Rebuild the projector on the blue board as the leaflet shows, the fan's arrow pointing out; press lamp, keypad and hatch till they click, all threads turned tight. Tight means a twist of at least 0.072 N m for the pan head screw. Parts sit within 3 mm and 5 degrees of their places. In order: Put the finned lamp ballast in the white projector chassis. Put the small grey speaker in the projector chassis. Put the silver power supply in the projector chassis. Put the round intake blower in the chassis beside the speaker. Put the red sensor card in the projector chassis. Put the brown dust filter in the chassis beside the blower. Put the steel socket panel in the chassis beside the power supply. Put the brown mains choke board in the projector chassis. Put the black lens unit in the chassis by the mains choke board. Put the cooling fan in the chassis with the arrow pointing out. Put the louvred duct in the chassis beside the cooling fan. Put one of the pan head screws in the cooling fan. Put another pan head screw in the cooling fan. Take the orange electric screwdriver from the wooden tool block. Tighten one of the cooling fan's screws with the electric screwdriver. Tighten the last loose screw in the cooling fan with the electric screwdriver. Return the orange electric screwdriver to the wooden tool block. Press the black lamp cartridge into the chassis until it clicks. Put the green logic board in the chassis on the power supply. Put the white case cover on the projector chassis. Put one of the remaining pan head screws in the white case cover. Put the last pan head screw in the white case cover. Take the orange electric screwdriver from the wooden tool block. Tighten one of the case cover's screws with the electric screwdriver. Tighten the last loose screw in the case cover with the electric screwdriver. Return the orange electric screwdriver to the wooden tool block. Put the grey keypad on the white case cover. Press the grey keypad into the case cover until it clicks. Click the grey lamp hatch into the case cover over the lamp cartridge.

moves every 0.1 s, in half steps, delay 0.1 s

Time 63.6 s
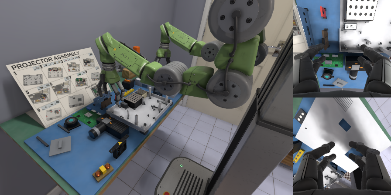C532 R530592490500600500598500520034t518475647i518525647m482525647r482475647e587543439 L460598405500600501584500446090t518553647i518447647m482447647r482553647e523548361

hold
hold
hold
L484502487500502500500t500491500i500505500m500505500r500495500
L464504474500506500500t500485500i500510500m500511500r500489500
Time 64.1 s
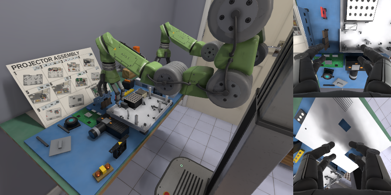C532 R531591491500600500598500520034t518475647i518525647m482525647r482475647e587543439 L459598404500600501584500445088t518551647i518448647m482448647r482552647e522548361

L436506454500512500500i500511500m500511500r500488500
L414510435500516500500t500494500i500511500m500512500r500488500
L400510425500518500500i500505500m500505500r500495500
L398510421499518503500t500498500i500505500m500505500r500496500
L396508422499518503500t500497499i500505499m500505499r500495499
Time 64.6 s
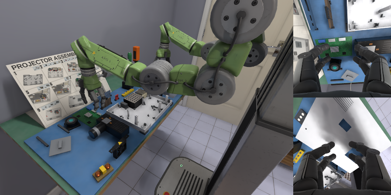C532 R530592491500600500598500520034t518475647i518525647m482525647r482475647e587543439 L437600388501600501575500434062t518539647i518460647m482461647r482539647e507547359

L405508428499516503500t500489498i500516497m500516497r500484497
L428504445499512503500t500497500i500504500m500504500r500496500
L454502463499508503500t500502501i500497501m500496501r500504501
L480500480499506503500
hold
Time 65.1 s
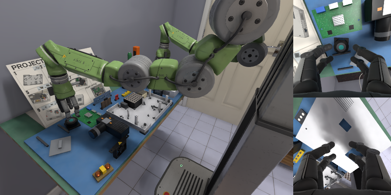C532 R530592490500600500598500520034t518475647i518525647m482525647r482475647e587543439 L420602376501600500568499427054t518536647i518465647m482465647r482535647e494543356

L502498499499500503500
Lt500501500
L502502499
L503508501
L502516503
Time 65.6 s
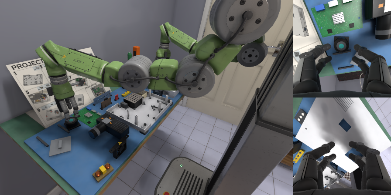C532 R530592490500600500598500520034t518475647i518525647m482525647r482475647e587543439 L420603376500600500568500427057t518537647i518464647m482463647r482536647e494544356

L502532503
L502544503
L501544502
L500536500
L501524497e500516500
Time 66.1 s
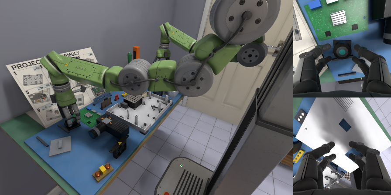C532 R530592490500600500598500520034t518475647i518525647m482525647r482475647e587543439 L420613377500600500568500427057t518537647i518464647m482463647r482536647e494547357

L502514499
hold
L502498499
hold
hold
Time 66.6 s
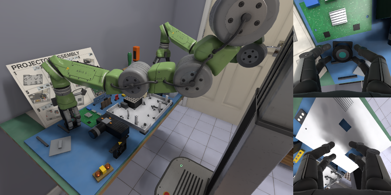C532 R530592490500600500598500520034t518475647i518525647m482525647r482475647e587543439 L420615377500600500568500427057t518537647i518464647m482463647r482536647e494549356

hold
hold
L501498497
L499498496
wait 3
Lt500494500i500506500m500506500r500494500
Lt500489500i500511500m500511500r500489500
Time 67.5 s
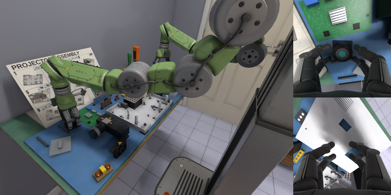C532 R530592490500600500598500520034t518475647i518525647m482525647r482475647e587543439 L419615377500600500568500427051t518534647i518466647m482466647r482534647e494549356

Lt500498500i500503500m500503500r500497500
Lt500493499i500511498m500511498r500489498
Lt500488497i500518495m500518495r500482495
Lt500481495i500525492m500525492r500475492
Lm500521493r500478493
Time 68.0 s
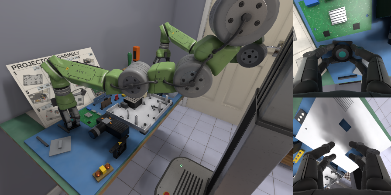C532 R530592490500600500598500520034t518475647i518525647m482525647r482475647e587543439 L419615377500600500568500427037t519526646i518474646m482475646r482525646e494549356

Lt500485495
L504492499501498502500i500523492
L507482500
L523468509500498500500
L549456523500494500500
L575450537500488500500
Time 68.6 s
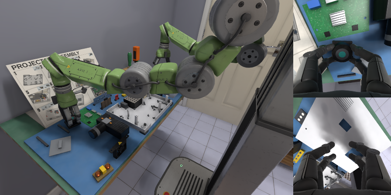C532 R530592490500600500598500520034t518475647i518525647m482525647r482475647e587543439 L424609379499600500570501429036t519526646i518474646m482475646r482525646e499549357

L596454547499486498500
L608466551499484498500
L613478555501484497500
L614492557501484497500e572508500
L613502555501484497500e568510498
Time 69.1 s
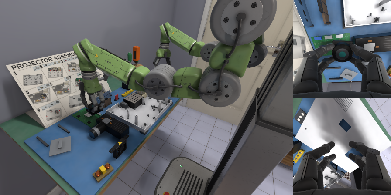C532 R531592491500600500598500520034t518475647i518525647m482525647r482475647e587543439 L452601393498600500579502439036t519526646i518474646m482475646r482525646e520551357

L605516550501484497500e560512496
L587528541501486497500
L561532527501490497500
L530528513
L509520503
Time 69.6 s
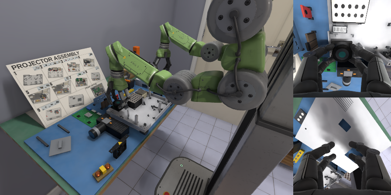C532 R531592491500600500598500520034t518475647i518525647m482525647r482475647e587543439 L471607403498600499585501448036t519526646i518474646m482475646r482525646e532554356

hold
hold
L502498496502500499500
hold
hold
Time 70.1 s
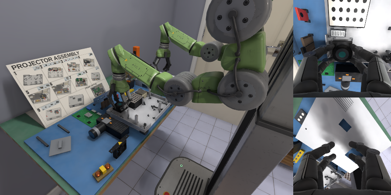C532 R530592491500600500598500520034t518475647i518525647m482525647r482475647e587543439 L471608403499600500585501448036t519526646i518474646m482475646r482525646e532555355

L502502499
L502506499499500498500
L501512497
L501516497
L501518497
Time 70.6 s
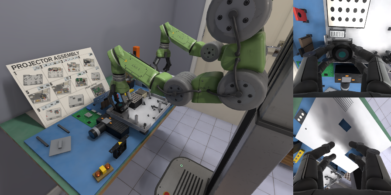C532 R531592491500600500598500520034t518475647i518525647m482525647r482475647e587543439 L472610403500600499585499448036t519526646i518474646m482475646r482525646e532555356

L501516497
L501514497
L501512497
hold
hold
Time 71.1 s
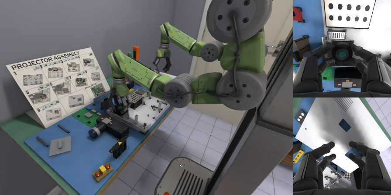C532 R531592491500600500598500520034t518475647i518525647m482525647r482475647e587543439 L471614403500600500585500447036t519526646i518474646m482475646r482525646e532557356

hold
Li501523493m501520494r501479493
Li501523493m501520494r501479493
L501502494t499486495i501523492m501520493r501479492
Li501523492m501520493r501479492
Li501522493m501520494r501479493
Li501522492m501520493r501479493
Li501522492m501520493r501479493
Lt499489497i501517495m501515495r501484495
Lt500496499i500506499m500505499r500495499
Lt500501500i500499500m500499500r500501500
Lt500501500i500499500m500499500r500501500
Lt500502500i500499500m500499500r500502500
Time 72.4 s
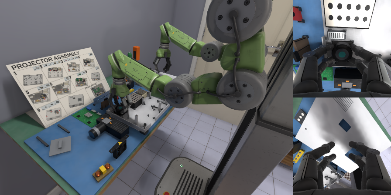C532 R531592491500600500598500520034t518475647i518525647m482525647r482475647e587543439 L471614403500600500585500447041t519528646i518471646m482473646r482527646e532557355

L501502497t500502500i500499500m500498500r500502500
Lt500506500i500495500m500494500r500506500
Lt499508500i500493500m500492500r500508500
Lt499505500m500494500
Li500497500
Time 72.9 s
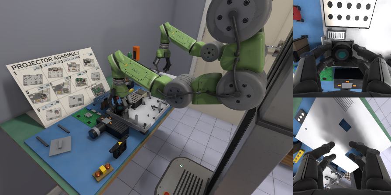C532 R530592491500600500598500520034t518475647i518525647m482525647r482475647e587543439 L471614403500600500585500448054t518535646i518465646m482466646r482534646e532557355

Lm500499501r500501501
L501492497t500500501
L501484497
L501466497
L501450497
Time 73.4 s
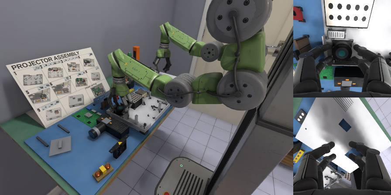C532 R530592491500600500598500520034t518475647i518525647m482525647r482475647e587543439 L471609403500600500585500447055t518535647i518464646m482465647r482535647e532555355

L501452497
L501466497
L501482497
hold
hold
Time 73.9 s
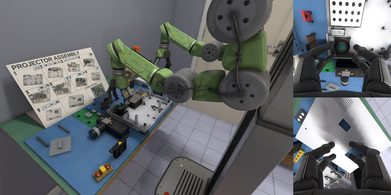C532 R531592491500600500598500520034t518475647i518525647m482525647r482475647e587543439 L471603403500600500585500447055t518535647i518464646m482465647r482535647e532552356

hold
R490502488500504500500t500505500i500494500m500494500r500506500 L498492489
R472508475500510500500 L494486473
R447514456500518500500t500505500m500494500r500506500 L485482441
R426518439500526500500t500503499i500495498m500495498r500504498 L475484411502498499500
R412520428501530502500t500507498i500490497m500490497r500509497 L469486391
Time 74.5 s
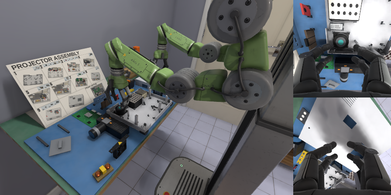C532 R522594484500600500599500510023t518480647i518519647m482519647r482481647e582546439 L469600394500600500585500448055t518535647i518464646m482465647r482535647e533551352

R407518425501532502500t500501500i500499500m500499500r500501500e473512496 L465488382e501506473
R404516424501532502500i500503501m500502501r500498501e475498495 L465488377e496508476
R404512424500532500500e471492495 L466488376e490504478
R403508422498532501500 L466488376
R403508422498534501500 L466490376
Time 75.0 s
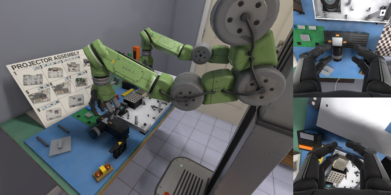C532 R497599465500600501598500481020t518482646i518518646m482517646r482482646e567545437 L460597363501600501585500448055t518535647i518464646m482465647r482535647e532552345

R402506423499534503500m500501500 L465490374
R404506424499532503500 L465490377497498499500
R408504426499532503500 L466488376
R417502432499530503500 L466488376
R437500448499522503500 L467488381
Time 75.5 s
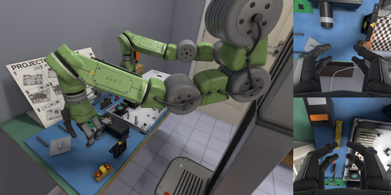C532 R472601445501600500588499453021t518482646i518518646m482518646r482482646e546541432 L450594330501600501586499449055t518535647i518464646m482465647r482535647e523550337

R462500468499514503500 L469488391
R484500487 L478490416
L488492448
R503498501 L496494476
L500496493
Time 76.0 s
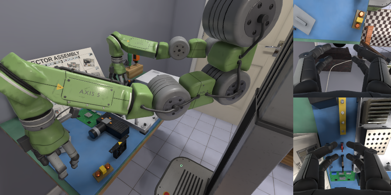C532 R464601439500600500584500445021t518482646i518518646m482518646r482482646e541539430 L444592308501600501586499449055t518535647i518464646m482465647r482535647e515548330

hold
hold
hold
hold
L504498502
L503498505
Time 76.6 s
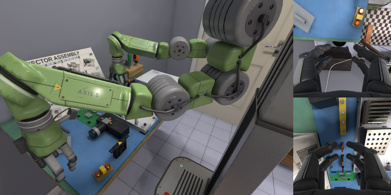C532 R464601439500600500584500445021t518482646i518518646m482518646r482482646e541540430 L444592308501600500586499449055t518535647i518464646m482465647r482535647e515548330

hold
L503498501
hold
hold
R503506501
R504516502
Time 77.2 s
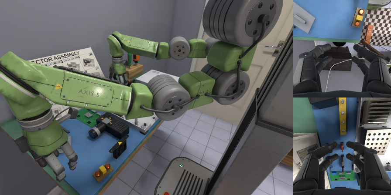C532 R464602439500600500584500445021t518482646i518518646m482518646r482482646e541540430 L444592308501600500586499449055t518535647i518464646m482465647r482535647e515548330

R504532502
R504542502
R503542501501498502500
R503536501
R504524499
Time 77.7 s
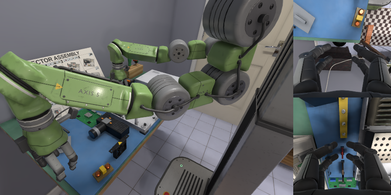C532 R464613439500600500584500446021t518482646i518518646m482518646r482482646e541544431 L444592308501600500586499449055t518535647i518464646m482465647r482535647e515548330

R504512499
R503504501
hold
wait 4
R503498498
hold
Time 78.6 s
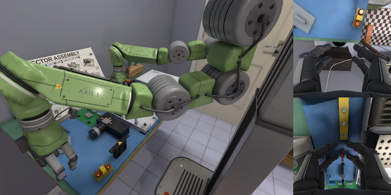C532 R464614439500600500584501446021t518482646i518518646m482518646r482482646e541545431 L444592308501600500586499449055t518535647i518464646m482465647r482535647e515548330

hold
R503498501
hold
Rt500502500i500498500m500498500r500502500
Rt500505500i500496500m500495500r500504500
Ri500496500
Rt500505500i500496500m500495500r500504500
Rt500505500i500496500m500495500r500504500
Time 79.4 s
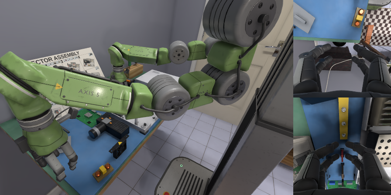C532 R464614439500600500584501446013t518486646i518515646m482514647r482485646e541544431 L444592308501600500586499449055t518535647i518464646m482465647r482535647e515548330

Rt500505500i500496500m500495500r500504500
Rt500505500i500496500m500495500r500504500
Rt500505500i500495500m500495500r500504500
Rt500504500i500495500m500495500r500504500
Ri500495500m500500499r500499500
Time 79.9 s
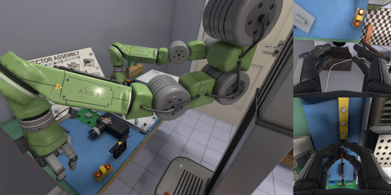C532 R464614439500600500584501446000t518494647i518509647m482508647r482490647e541544431 L444592308501600500586499449055t518535647i518464646m482465647r482535647e515548330

R503496501i500498499m500497498r500503499
R505486497t500505497i500493496m500491496r500508496
R509472492t500504498i500496498m500493498r500507498
R522452471i500496498r500506498
R538438449
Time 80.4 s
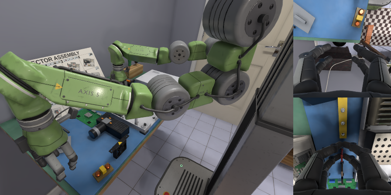C532 R466608437499600500584501446000t518495646i518508646m482507647r482490647e544544429 L444592308501600500586499449055t518535647i518464646m482465647r482535647e515548330

R556440425t500503499
R568452410
R573466399
R575476396
R577482394
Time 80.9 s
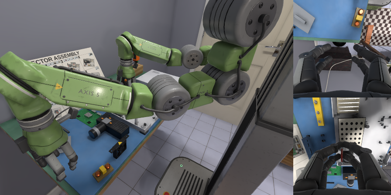C532 R483596413498600501584502446000t518495647i518508646m482507647r482490647e560548419 L444592308501600500586499449055t518535647i518464646m482465647r482535647e515548330

R575484396t500502499
R575486396
R575492396e543502471
R565510409e535508477
R550528431e525516484
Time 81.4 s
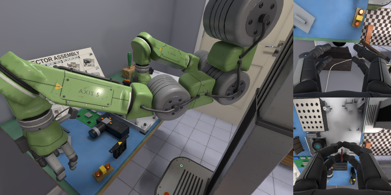C532 R500593389499600501584502446000t518495647i518508646m482507647r482490647e573550412 L444592308501600500586499449055t518535647i518464646m482465647r482535647e515548330

R531548460
R515558483
R504550495i500497499
R502532499
R502514499
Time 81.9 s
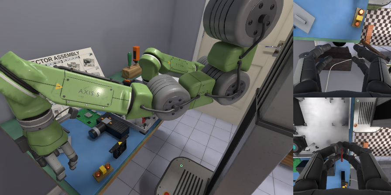C532 R505606381500600501584501446000t518495647i518508646m482507647r482490647e575557411 L444592308501600500586499449055t518535647i518464646m482465647r482535647e515548330

hold
Ri500496498
R503498501
hold
R503500501501498502500
R504504499
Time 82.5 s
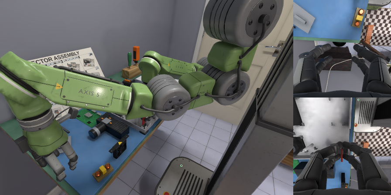C532 R505607381500600500584501446000t518495647i518508646m482507647r482490647e576557411 L444592308501600500586499449055t518535647i518464646m482465647r482535647e515548330

R504510499502498503500
R503516498
R503518498
R504518499
R503514501
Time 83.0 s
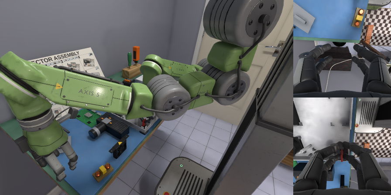C532 R506611381498600502585503447000t518495647i518508646m482507647r482490647e577559411 L444592308501600500586499449055t518535647i518464646m482465647r482535647e515548330

R503510501
hold
Ri500497499
hold
hold
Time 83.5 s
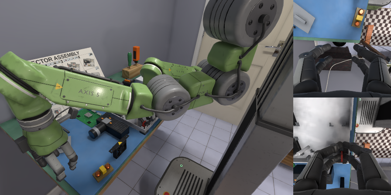C532 R506612381498600502585503447000t518495647i518508646m482507647r482490647e577560411 L444592308501600500586499449055t518535647i518464646m482465647r482535647e515548330

R500500500t500501499i500498499m500495498r500505498
Rt500496500i500502500m500501499r500501499
Rt500491500i500507500m500506499r500496499
Rt500490500i500508501m500508500r500495500
Rm500507500r500494500
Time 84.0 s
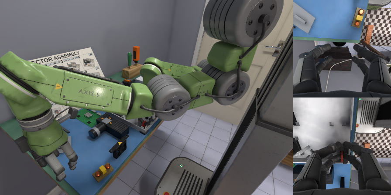C532 R506612381498600502585503447010t518487646i518513646m482512646r482487646e577560411 L444592308501600500586499449055t518535647i518464646m482465647r482535647e515548330

Rt500498500i500502500m500504500r500497500
R501498502r500499500
R501492502
R503484501
R502466499
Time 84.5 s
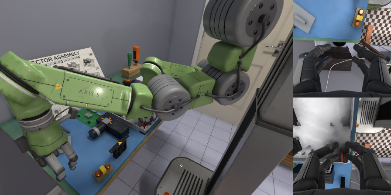C532 R506611381498600502585503447014t518485646i518515646m482516646r482484646e577559411 L444592308501600500586499449055t518535647i518464646m482465647r482535647e515548330

R502452499
R502452499
R504466499
R503482501
hold
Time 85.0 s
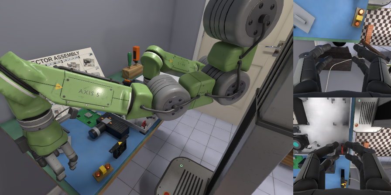C532 R506601381498600502585503447014t518485646i518515646m482516646r482484646e576555411 L444592308501600500586499449055t518535647i518464646m482465647r482535647e515548330

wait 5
R502500499
hold
hold
hold
R502490506 L502500513501510502500t500494500i500505501m500506500r500494500
R501482516 L504502531501524502500t500488500i500511501m500512500r500489500
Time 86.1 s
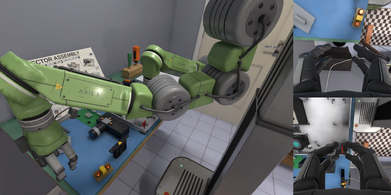C532 R506601381498600502585503447014t518485646i518515646m482516646r482485646e576555411 L444592309501600500586499448055t518535647i518464646m482465647r482535647e515548331

R497480543 L506506556500546500500t500487500i500512500m500513500r500488500
R494480571 L507510577500566500500t500489500i500513500m500512500r500488500
R492484596 L507510591500576500500t500495498i500507498m500507498r500493498
R493490613 L508510595500580500500t500498500i500502500m500502500r500498500
R496494618 L508508595500580500500t500498499i500503499m500503499r500498499
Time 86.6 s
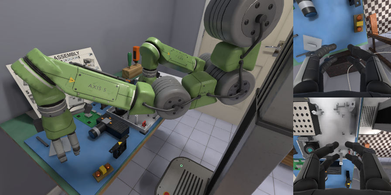C532 R504597399498600501585502447014t518485646i518515646m482516646r482485646e578552418 L445594327500600500547500412024t518520646i518480646m482481646r482520646e519552338

R499494618 L508508595500580500500t500492498i500511497m500511497r500490497
R503494618 L508506595500580500500t500499500i500501500m500501500r500499500
R507494620 L508504595502580499500t500498499i500504499m500504499r500496499
R514494620502498499500e501498516 L508502595503580501500t500504502i500496502m500495502r500504502e500498526
R520494618 L508504595503580501500
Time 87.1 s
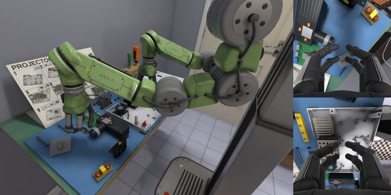C532 R504595431498600501585502448014t518485646i518515646m482516646r482485646e580551426 L446596353500600499474499403015t518516645i518484645m482485645r482515645e520555345

R528494616500500500500 L507502594500580500500t500502501
R534494614 L507500594500580500500
R540494612502500499500 L507500594503580501500
R548492610 L508500595503580501500
R555492605e510498527 L507500594501580502500e490500521
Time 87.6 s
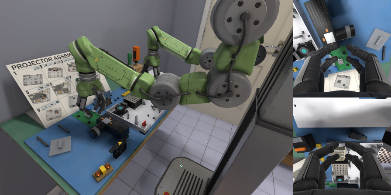C532 R512594462498600500585502448014t518485646i518515646m482516646r482485646e583549433 L448597379500600500415499447020t518518647i518482647m482482647r482518646e517556354

R562494601502500499500e510500527 L507500594500580500500
R566494593501498497500 L507498594500580500500
R564494582 L507498594502580499500
R548494559 L507498591503576501500
R532496534 L507498584503570501500
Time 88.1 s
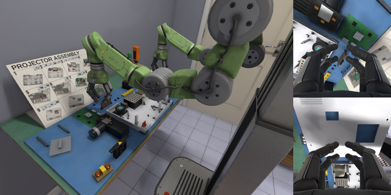C532 R529592487499600499586501449014t518485646i518515646m482516646r482485646e587548439 L449597405500600499402500519020t518518647i518482647m482482647r482518646e512555366

R516498513 L506498560501554502500
R505498504 L503498537501536502500
R501498497 L503500515503516501500
Re495510503 Le492512506
hold
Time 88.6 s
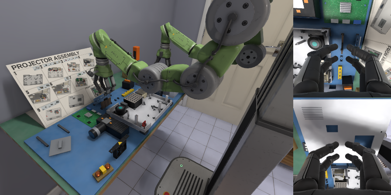C532 R531592490499600500586501449014t518485646i518515646m482516646r482485646e587549440 L450597417500600500415500553020t518518647i518482647m482482647r482518646e510555372

L499498496500500500500
L501498497
hold
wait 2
R501498497 L499498496
R499498496 L498498494
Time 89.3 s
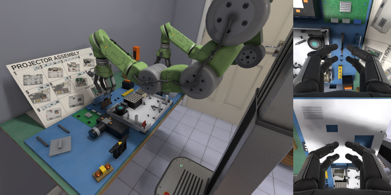C532 R531592490499600500586501449014t518485646i518515646m482516646r482485646e587549440 L450597417500600500415500553020t518518647i518482647m482482647r482518646e510555372

hold
hold
hold
L501508497
L501518497500502500500
